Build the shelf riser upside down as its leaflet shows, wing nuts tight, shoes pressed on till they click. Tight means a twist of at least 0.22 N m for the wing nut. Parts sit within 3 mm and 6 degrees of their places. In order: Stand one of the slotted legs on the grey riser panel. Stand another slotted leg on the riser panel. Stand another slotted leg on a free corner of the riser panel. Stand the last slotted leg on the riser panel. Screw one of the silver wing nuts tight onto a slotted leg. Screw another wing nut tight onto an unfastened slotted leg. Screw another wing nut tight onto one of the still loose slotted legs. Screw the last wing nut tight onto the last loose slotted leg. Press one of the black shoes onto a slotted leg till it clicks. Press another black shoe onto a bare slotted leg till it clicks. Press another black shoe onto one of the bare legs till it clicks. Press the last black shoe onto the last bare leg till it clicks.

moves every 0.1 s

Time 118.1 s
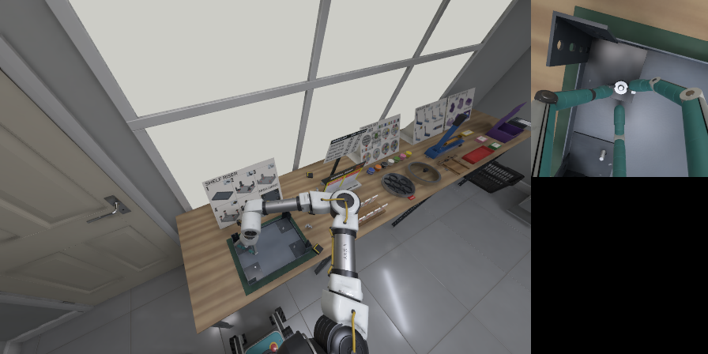C549 R475736331487599504598512517027t500483699i523508700m484509699e570640333

R498498499498519501500i487502498
R498498499499515501500i485503498
R499498499499512501500t500497500i483503497
R499498500499511501500i482503497
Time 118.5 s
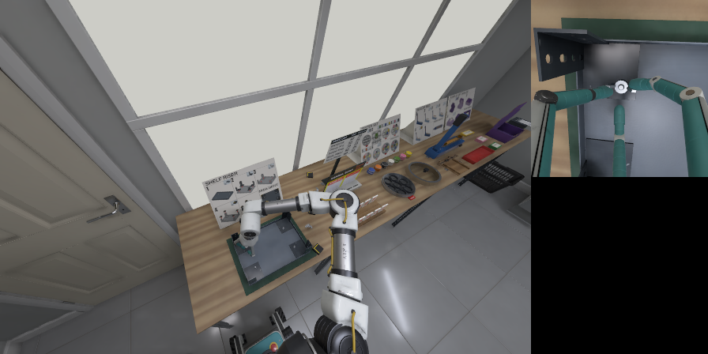C549 R475736330487599505599513497027t500483699i524507701m484509699e569640334

R499498500498511501500i480503496e501497499
R499498500498511501500i479504496
R499498499499511501500t500496501i477504496
R499498499499512501500i476504495
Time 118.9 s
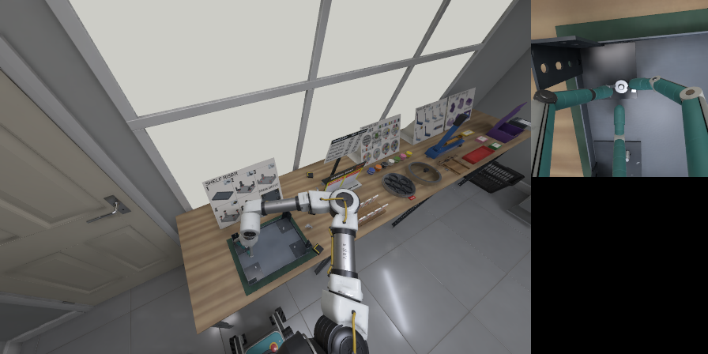C549 R475736330487599504598513485028t500483699i524507701m484509699e569638333

R499498499499512501500i474505495
R499498499499511501500i472505494
R500498499499508501500t500495501i471505494
Ri469505493
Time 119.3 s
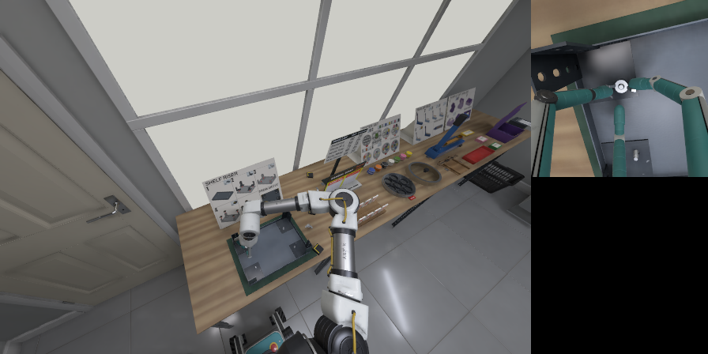C549 R474736330487599505596514474028t500483699i525507701m484509699e569638333

Ri468505493
Rt500495501i467506492
Ri465506491
R500498499500500500500t500491501i467508492m497502501
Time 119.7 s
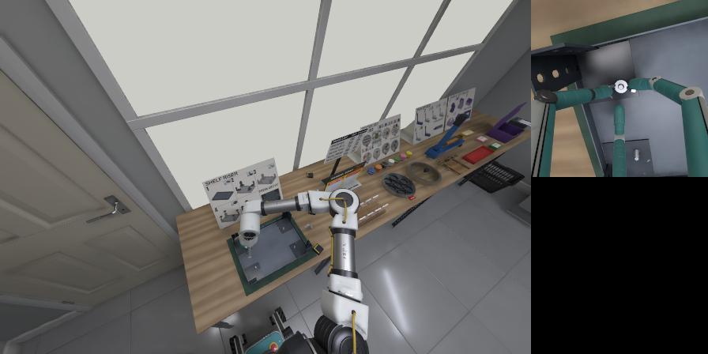C549 R475736330487599505595514473028t500482699i524507701m484509699e569638333

R501498500501491500500t500488500i468510491m495503500
R502498501503481499500t500487501i468511491
R502498501504474499500t500487501i468512491m498501500
R502498501504471499500t500487502
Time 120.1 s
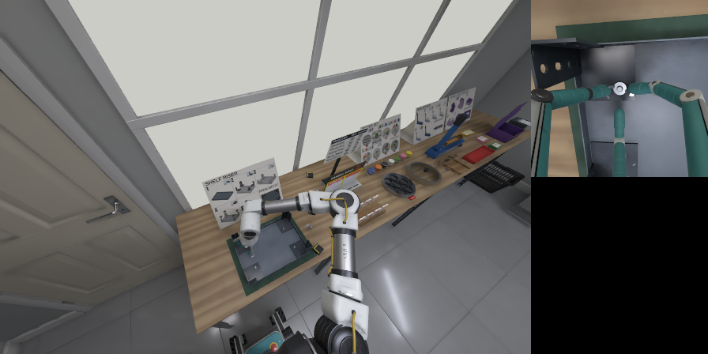C549 R475736331487599505599513494031t500478698i518510699m480512699e569639333

R502495500504471499500i473510492
R503489499503472498500i477508492e506497498
R503475497502480499500t500505499i492494498m506497499
R505464499502488499500t500512497i508485501m511494496
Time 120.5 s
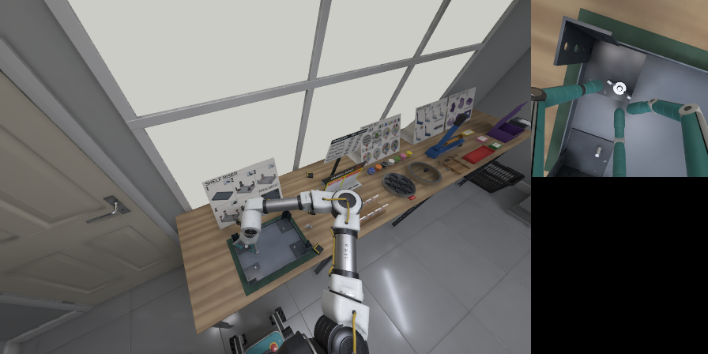C549 R476732331487599505595511528035t500469700i496518693m481511700e571638332

R522468505504489498500t500506499i523498506m498501500
R542478511506484496500i518502504
R558487516508479495500i512503503e553502479
R564492517509477493500t500500501
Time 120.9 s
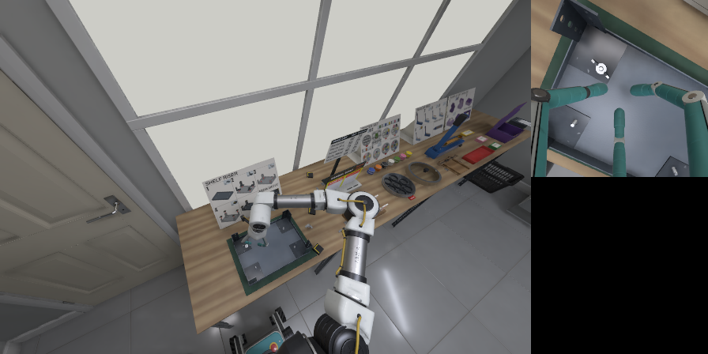C549 R489723336489599509589506546035t500475699i520512699m480512699e584636328

R565495518509476492500
R565496518509475492500
R565497517509475491500e554519467
R565499517508476491500e553521463
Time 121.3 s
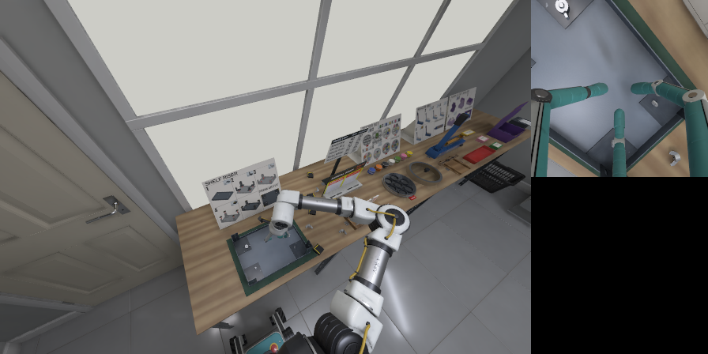C549 R510721342493598517573494568036t500476700i521512700m479512699e605641316

R565501517508476490500
R565504518508476489500
R565505518508476489500
R565505517507476488500
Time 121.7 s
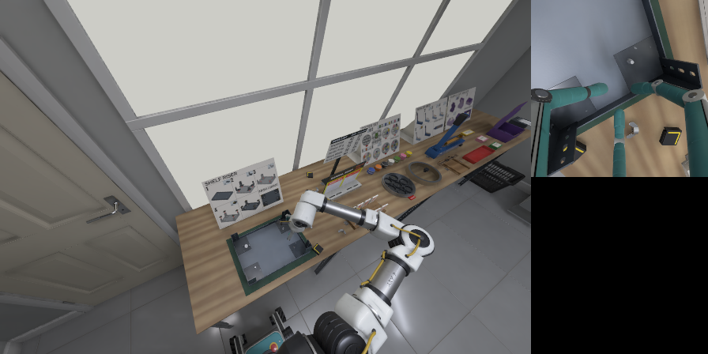C549 R536723351498596526544477587036t500476700i521512700m479512699e621652302

R565506517507477488500
R561506517506478488500
R542504511504485491500
hold
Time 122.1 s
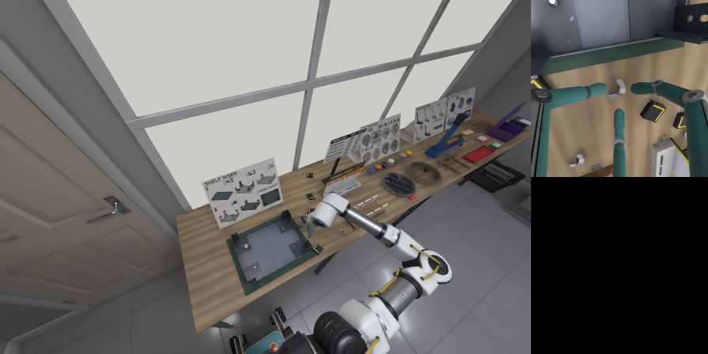C549 R558726358502594533516467593036t500476700i521512700m479512699e631663287

R503499500
R499499499501500499500
hold
hold
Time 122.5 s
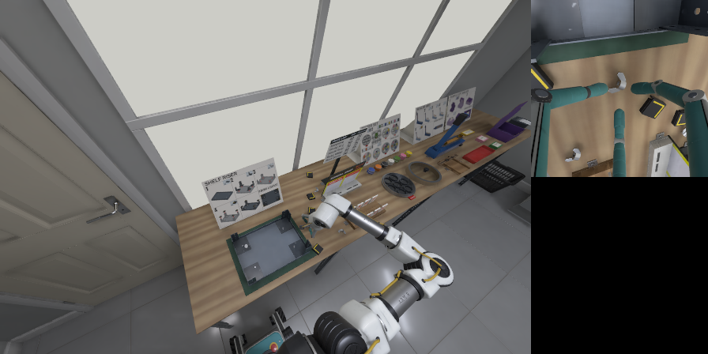C549 R559726358503594534514466593036t500476700i521512700m479512699e632663286

R500507511488499501500
R502515522476499502500
R502521528472499503500
R502523523477499503500e475480537
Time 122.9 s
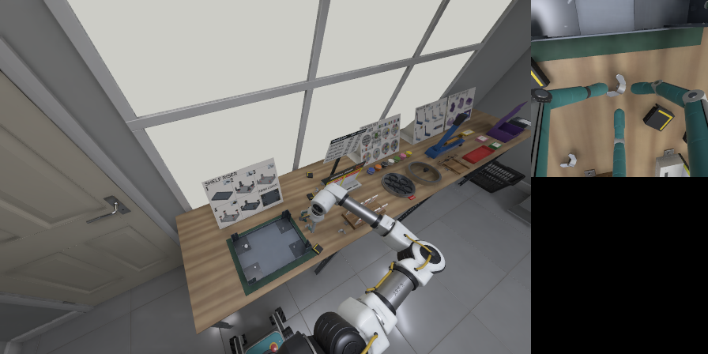C549 R560731363502599512513488598036t500476700i521512700m479512699e626657296

R501521513487499502500
R501518505
R500510502499500500500
R501501503
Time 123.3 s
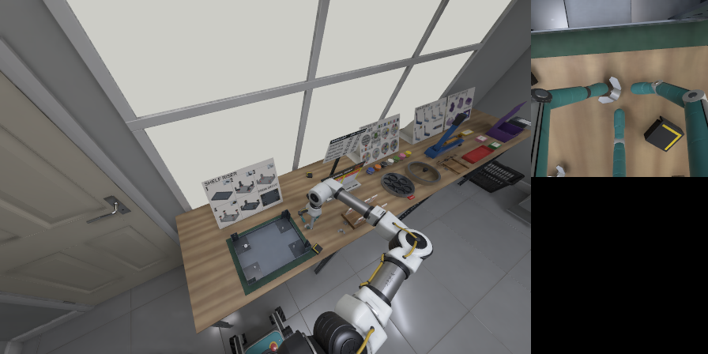C549 R560739366500600500513500599036t500476700i521512700m479512699e621655302

R500495505
R500494505
R500493505
R500493506
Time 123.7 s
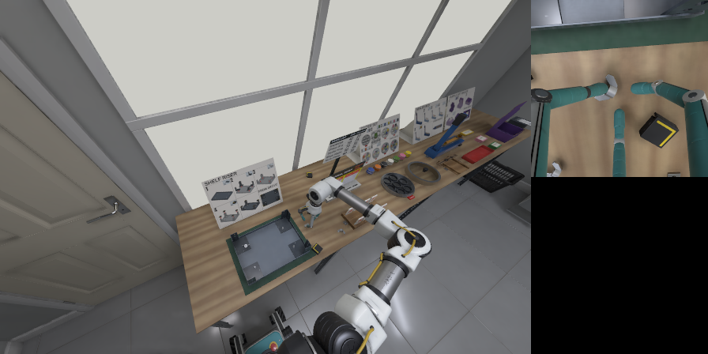C549 R560738369500600500513500599036t500476700i521512700m479512699e620655303

R500494507
R501496508
R501498507
R501499507
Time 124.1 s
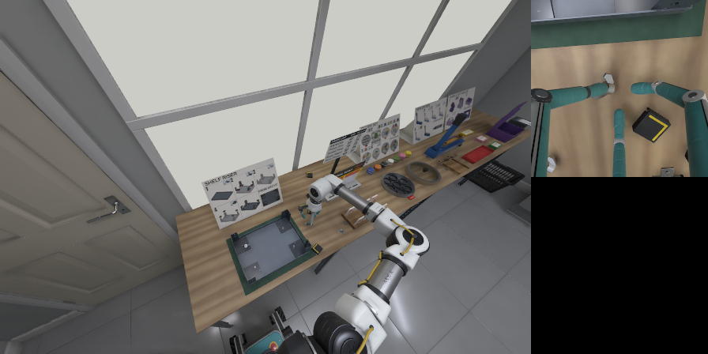C549 R560736372500600500513500599036t500476700i521512700m479512699e619654305

R501499507
R500499506
R499497499
R498495491
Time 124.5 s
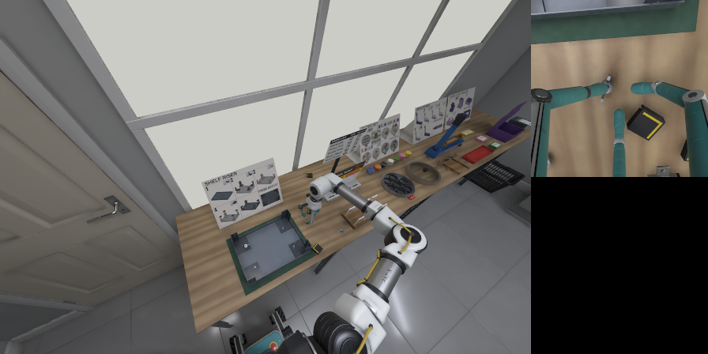C549 R561737374500600500513500599036t500476700i521512700m479512699e618653306

R498494485
R498494484
R499495489
R499497494
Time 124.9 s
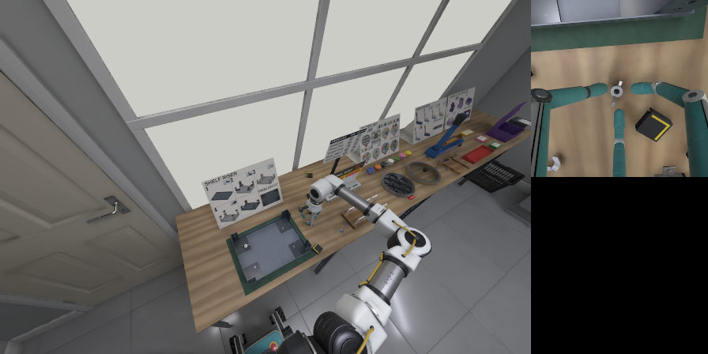C549 R560735370500600500513500599036t500476700i521512700m479512699e620654303

hold
hold
hold
R500502497500490500500
R500506497500482500500
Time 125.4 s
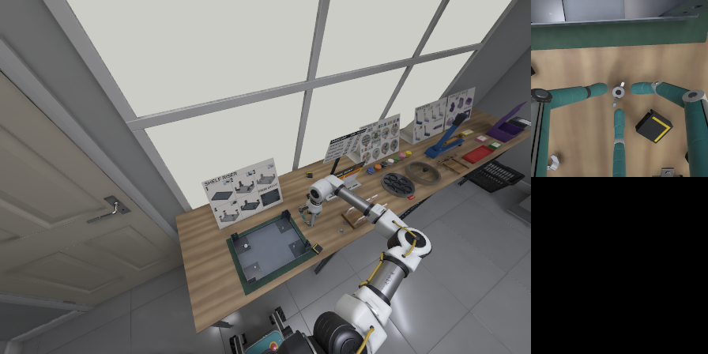C549 R560735369500600500510500600036t500476700i521512700m479512699e620654303

R500511497500482500500
R500513498500489500500t500504500i498499500m502499500
R500509498t500506500i496497500m504498500
R499504498t500506500i496497500m504498500
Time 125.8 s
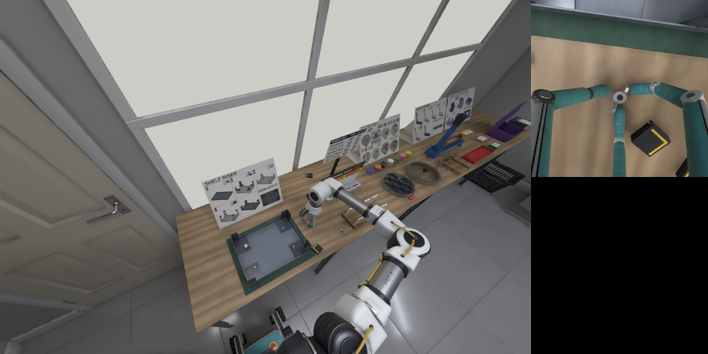C549 R560740369500600500493500600028t500481700i518510700m482510699e620655303

Rt500506500i496498500m504498500
Rt500506500i495498500m504498500
Rt500506500i495498500m504498500
Rt500506500i496497500m504497500
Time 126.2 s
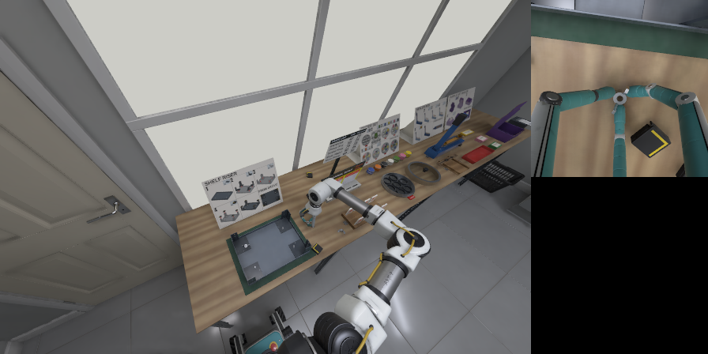C549 R560740369500600500493500600017t500487700i513508700m486509700e620655303

Rt500501500i500499500m504497500
Rt500500499m505497500
Rm505496500
Rt500505499i496498499m503498499
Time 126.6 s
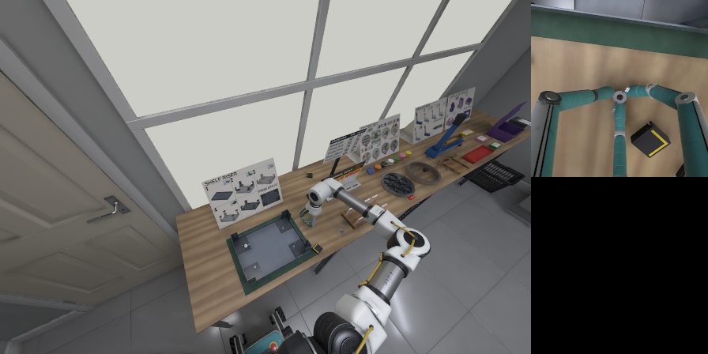C549 R560740369500600500493500600016t500486700i514508700m489507700e620655303

Rt500510498i491494497m506496497
R500498499t500511497i488493496m508495496
R500492499i490492496m508494496
R500486499i490491495m508494496
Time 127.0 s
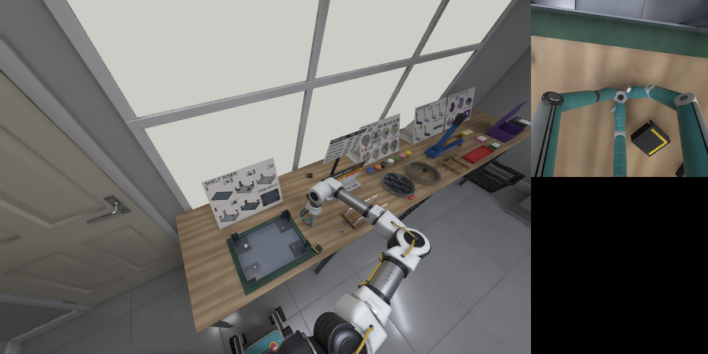C549 R560739369500600500493500600013t500488700i512508700m490507699e620655303

R499482499
R499482498
R499487498t500510497i490490496m509494497
Rt500510496
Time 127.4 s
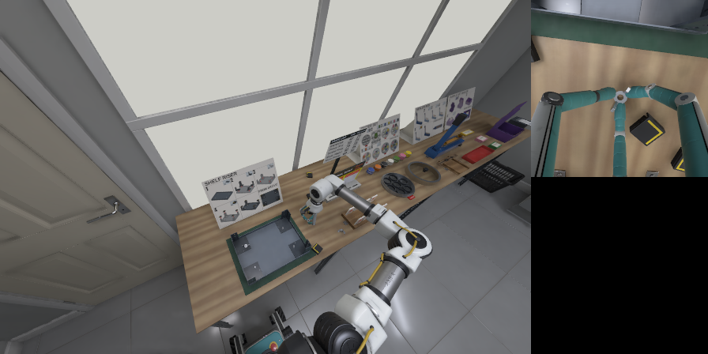C549 R560734369500600500493500600013t500488700i512508699m490506699e621655303

R500497499i489490495m509494496
hold
Rt500511497
R498497497501501500500t500511496i488489495m509493496
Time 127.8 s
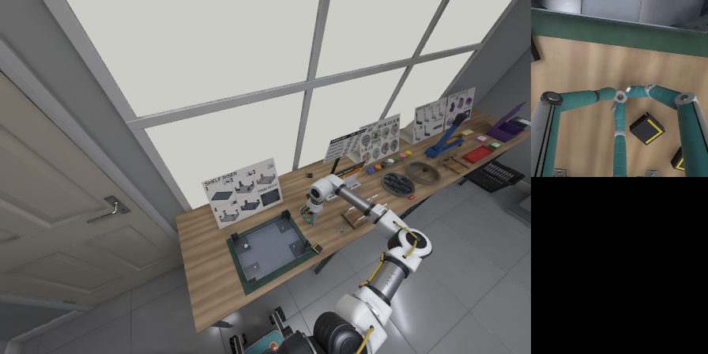C549 R560734369500600500493500600012t500488700i512508699m491506699e621655303

R488490489503509501500
R477482479505518502500m510493496
R467478470508527503500i487489494
R461480465509532504500t500512496i487488494
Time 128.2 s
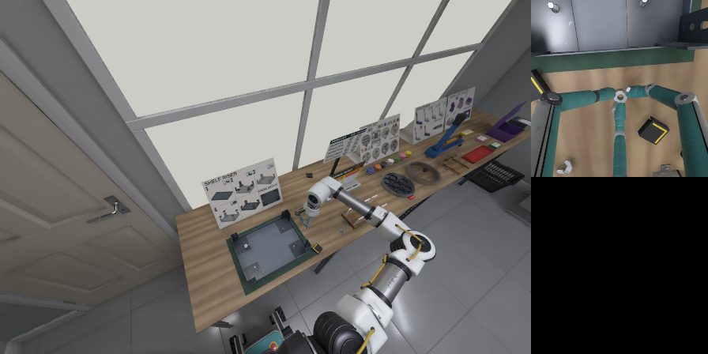C549 R552728362498600507517493598012t500488699i512507699m491506699e622655301

R457483463509535506500
R456484462509536508500
R455485461508536509500
R455486460506536509500
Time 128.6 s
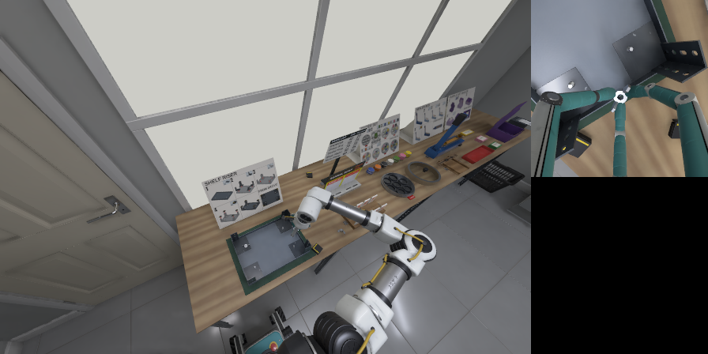C549 R536723349495598520559486580012t500488699i513507699m491506699e622654301

R453487459503536510500
R451489459500537510500
R450491459497537510500
R448492459495537509500
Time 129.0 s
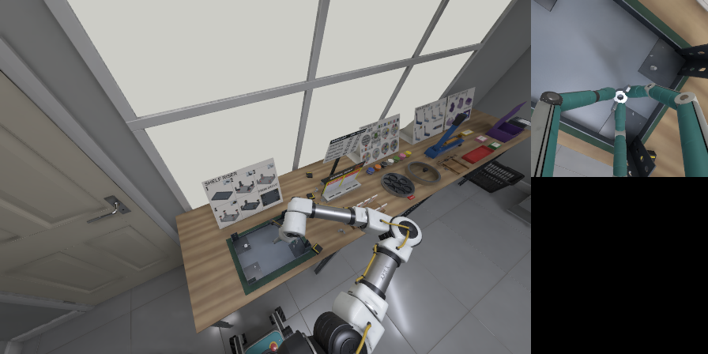C549 R520719337494597524586493550012t500488699i513507699m491506699e612648311

R448495458492536507500
R447496458489536506500e446463530
R448499459487535505500e444465526
R449501462486535503500e443474523
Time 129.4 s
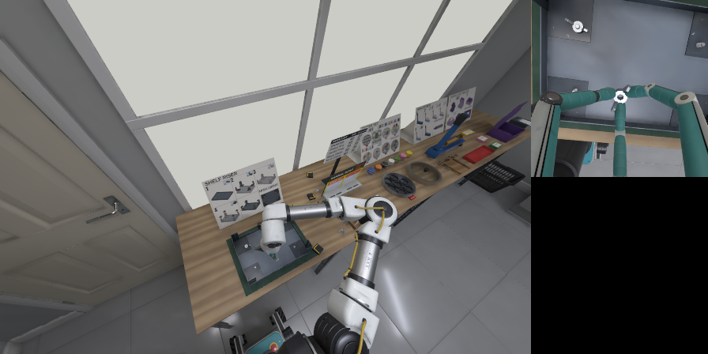C549 R502718321495599514600504508012t500488699i513507699m491506699e592635323

R453507464485535502500e447491521
R459515469486535501500
R472527480487532500500
R485535489489528499500
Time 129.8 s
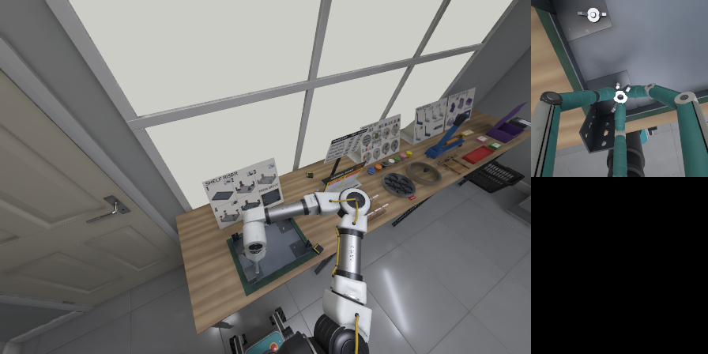C549 R487725308498600497592501461012t500488699i513507699m491506699e574633331

R495528495493518499500
R499514498
Rt501512496m509493496
R500499499500500501500
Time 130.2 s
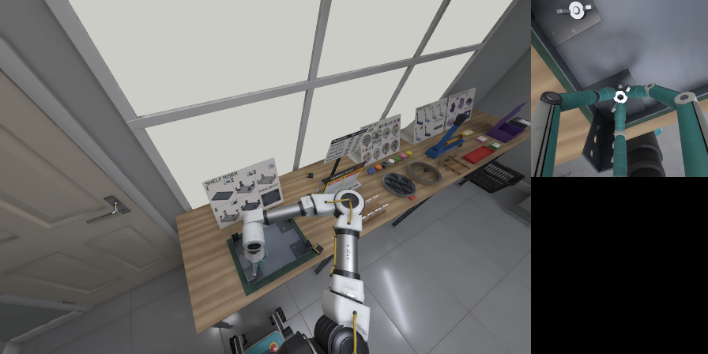C549 R487730307498600492587498450012t500488699i513507699m491506699e572638332

hold
hold
R499502498502500499500
R499505498503500499500
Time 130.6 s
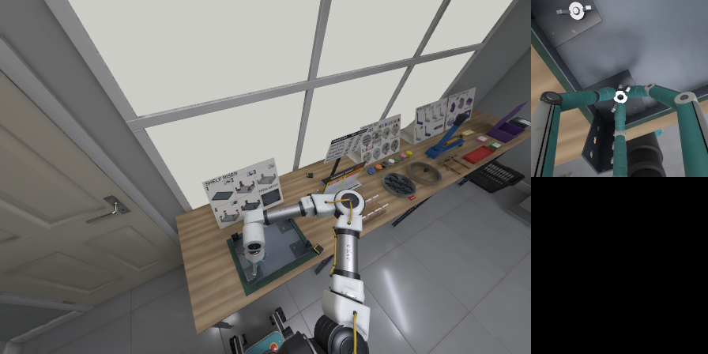C549 R486731307498600493587499450012t500488699i513507699m491506699e572638332

R499507498i486487494m508493497
R500507498
R500507498
R500506499
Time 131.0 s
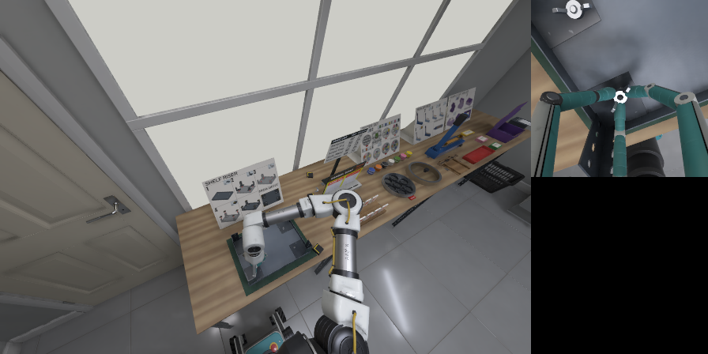C549 R486734307498600495587499450012t500488699i512507699m490506699e571639333

R499504499
hold
hold
hold
R500501499
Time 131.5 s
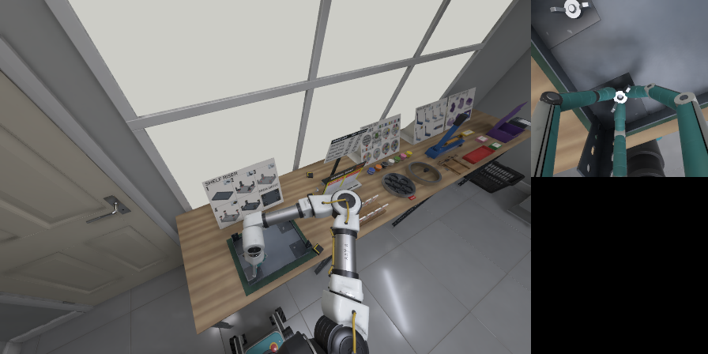C549 R486735307498600495587499450012t500488699i512507699m490506699e570639333

R500503499501502500500e501498499
R500503499500507499500
R499501499500512499500
R499500499500516499500
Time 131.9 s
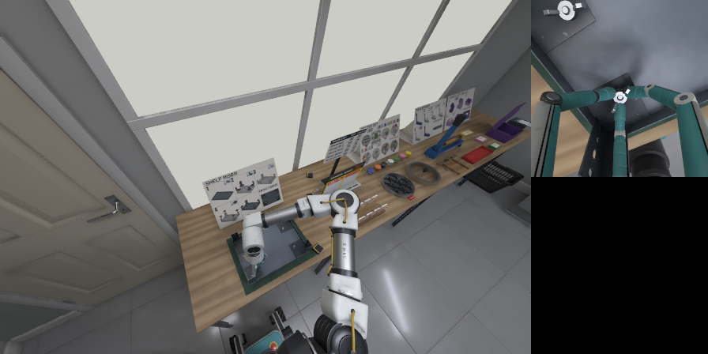C549 R486737308498600495583498444012t500488699i512507699m490507700e569639334

R500500500500518499500
R500500500500518499500
R500500500500518499500
R500500500500518499500
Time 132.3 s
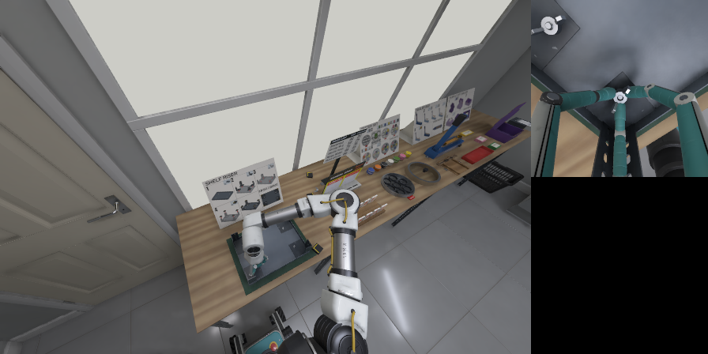C549 R486737308498600495568497427012t500488699i512507699m490507700e569639334

R500500500500517499500
R500500500497512500500
R500500501495506501500
R501500502493502503500
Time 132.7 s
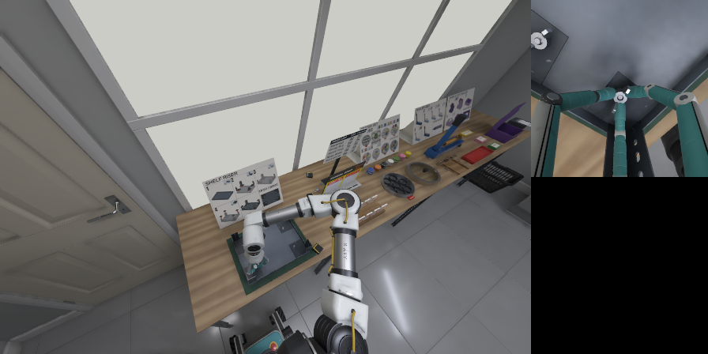C549 R486737308498600493556495418012t500488699i512507699m490507700e571640334

R501500502493500503500t501509497i490490495m506494497
R500500501495500502500t500503499i497496499m502498499
Rt500499500i501500500m500500499
Rt500499500i502500500m499500500
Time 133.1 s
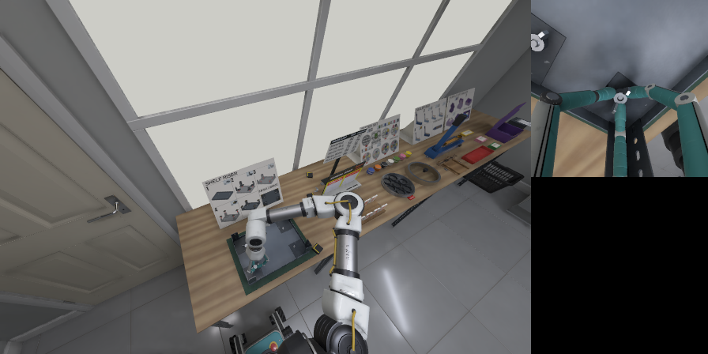C549 R486737309495599486556491418014t500487699i512508699m489508700e574643333

Rt500498500i502500500m499500500
Rt500498500i502500500m498501500
Rt500494500i506502500m494503500
Rt500490500i511505500m489505499
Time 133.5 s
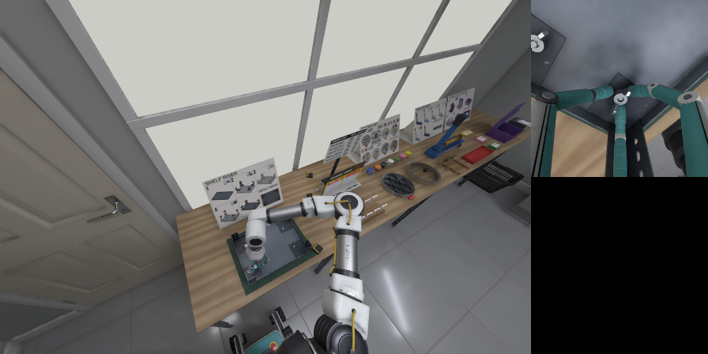C549 R486737309495599485556491418025t500482699i517510699m484510700e574643333

Rm492503500
Ri503502500m496501500
Ri498499500
Rm501500500
